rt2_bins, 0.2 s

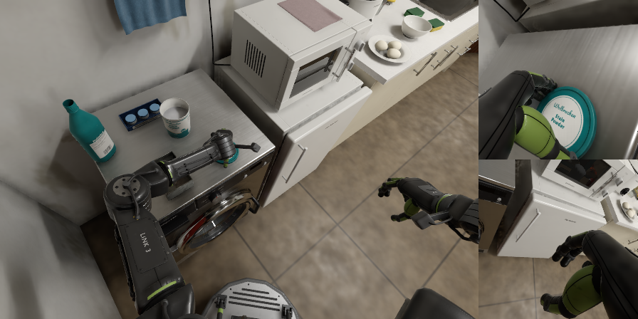R 398 -225 223, -1 -1 -100, 97 25 -1, 50, tips 15 14 124, 24 79 125, 6 79 126, -10 40 66, -21 40 59. L 621 244 11, 3 1 -100, -99 -15 -4, 96, tips 15 18 121, 21 -108 123, 4 -106 124, -12 -102 121, -28 -97 106. Camera 111 189 812, 51 0 -86, 13 -99 8

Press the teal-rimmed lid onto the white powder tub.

0 128 128 128 128 128 128 122 128 128 128 128 128 128 128 128 128 128 128 128 128 128 128 128 128 128 128 128 128 4 128 122 130 128 132 130 128 119 126 128 127 128 128 125 126
